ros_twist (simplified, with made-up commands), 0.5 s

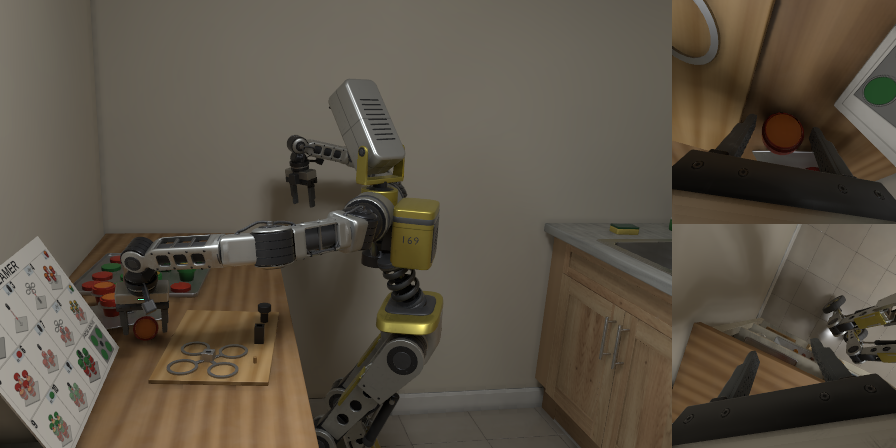R 377 -354 180, -9 -15 -98, -90 44 2, 72. L 479 481 34, 16 -29 -94, 87 50 -1, 74. Base. Camera -250 1559 607, 25 -94 -24, -96 -27 4

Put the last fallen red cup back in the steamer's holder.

right_twist: {linear: {x: 0.000, y: 0.000, z: 0.000}, angular: {x: 0.00, y: 0.00, z: 0.00}}
right_gripper: {position: 0.072}
left_twist: {linear: {x: 0.000, y: 0.002, z: 0.000}, angular: {x: -0.55, y: -0.32, z: 0.01}}
left_gripper: {position: 0.074}
cmd_vel: {linear: {x: 0.000, y: 0.000}, angular: {z: 0.000}}
